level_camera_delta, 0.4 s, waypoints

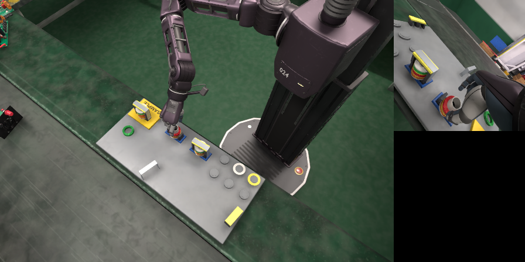R -73 786 451, 1 100 0, -42 0 -91, 33, tips 12 8 104, 12 70 105, 5 37 58, -8 34 52, -19 34 46. Base. Camera 1617, 0 87 48, 100 0 0

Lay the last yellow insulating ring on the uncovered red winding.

R517472489500500500499t500500500i500500500m500500504r500501503l501499503 B500500500
